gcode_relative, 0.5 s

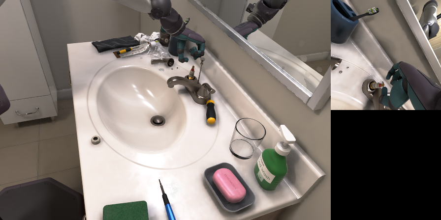R 599 -452 934, -10 -23 -97, 81 -59 5, 12, tips 17 28 107, 17 66 108, 6 44 74, -10 40 66, -21 39 59. Camera -144 -673 1390, 68 28 -67, 43 -90 6

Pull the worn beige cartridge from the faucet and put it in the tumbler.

G91 G1 X0.0 Y0.0 Z0.0 A0.0 B0.0 C0.0 S36.7
M100 (thumb) 1.2 -21.1 16.2
M100 (index) -2.9 23.6 16.7
